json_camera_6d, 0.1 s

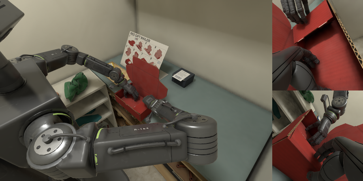R 75 90 810, 18 37 91, -61 -69 40, 32, tips 13 18 104, 18 63 106, 4 61 105, -11 61 102, -23 64 92. L -38 53 942, 6 72 70, -90 -25 34, 59, tips 14 -3 104, 18 -75 105, 3 -73 105, -11 -77 102, -23 -77 91. Base. Camera 1488, -6 -71 -70
{"right": {"position": [0.075, 0.090, 0.810], "rotation": [-0.775, 0.623, -0.106, -0.607, -0.687, 0.399], "gripper": 0.032, "thumb": [0.013, 0.018, 0.104], "index": [0.018, 0.063, 0.106], "middle": [0.004, 0.061, 0.105], "ring": [-0.011, 0.061, 0.102], "little": [-0.023, 0.064, 0.092]}, "left": {"position": [-0.038, 0.053, 0.942], "rotation": [-0.422, 0.650, -0.632, -0.905, -0.254, 0.342], "gripper": 0.059, "thumb": [0.014, -0.003, 0.104], "index": [0.018, -0.075, 0.105], "middle": [0.003, -0.073, 0.105], "ring": [-0.011, -0.077, 0.102], "little": [-0.023, -0.077, 0.091]}, "base": [0.000, 0.000, 0.000]}

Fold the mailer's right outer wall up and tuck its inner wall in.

{"right": {"position": [0.081, 0.096, 0.826], "rotation": [-0.689, 0.724, -0.028, -0.639, -0.589, 0.495], "gripper": 0.030, "thumb": [0.013, 0.018, 0.104], "index": [0.018, 0.059, 0.105], "middle": [0.004, 0.061, 0.105], "ring": [-0.011, 0.061, 0.102], "little": [-0.023, 0.064, 0.092]}, "left": {"position": [-0.039, 0.060, 0.949], "rotation": [-0.426, 0.647, -0.632, -0.903, -0.260, 0.342], "gripper": 0.060, "thumb": [0.013, -0.004, 0.104], "index": [0.018, -0.076, 0.105], "middle": [0.003, -0.076, 0.105], "ring": [-0.011, -0.077, 0.102], "little": [-0.023, -0.078, 0.091]}, "base": [0.000, 0.000, 0.000]}
